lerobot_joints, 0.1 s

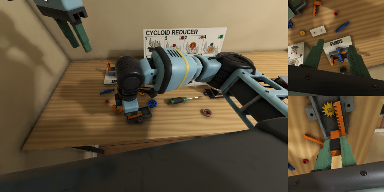R joints 110 15 -84 111 83 -87 -2, 392 30 79, -2 16 -99, -99 -13 0, 17. L joints 142 27 -88 83 110 -105 23, 530 137 306, -1 1 -100, 59 81 0, 46. Torso joints 374. Base. Camera 197 -12 464, 56 -9 -82, -16 -99 0
{"right_j1.pos": 110.0, "right_j2.pos": 15.2, "right_j3.pos": -84.0, "right_j4.pos": 111.2, "right_j5.pos": 83.3, "right_j6.pos": -87.4, "right_j7.pos": -2.1, "right_grip.pos": 16, "left_j1.pos": 142.3, "left_j2.pos": 26.6, "left_j3.pos": -87.7, "left_j4.pos": 82.8, "left_j5.pos": 109.5, "left_j6.pos": -105.3, "left_j7.pos": 22.9, "left_grip.pos": 42, "t1.pos": 373.7, "forward.pos": 0.0, "left.pos": 0.0, "turn_left.pos": 0.0}

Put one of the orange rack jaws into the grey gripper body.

{"right_j1.pos": 109.4, "right_j2.pos": 15.2, "right_j3.pos": -84.5, "right_j4.pos": 111.2, "right_j5.pos": 82.5, "right_j6.pos": -87.0, "right_j7.pos": -2.2, "right_grip.pos": 0, "left_j1.pos": 142.3, "left_j2.pos": 26.6, "left_j3.pos": -87.7, "left_j4.pos": 82.8, "left_j5.pos": 109.5, "left_j6.pos": -105.3, "left_j7.pos": 22.9, "left_grip.pos": 42, "t1.pos": 373.7, "forward.pos": 0.0, "left.pos": -0.1, "turn_left.pos": 0.0}
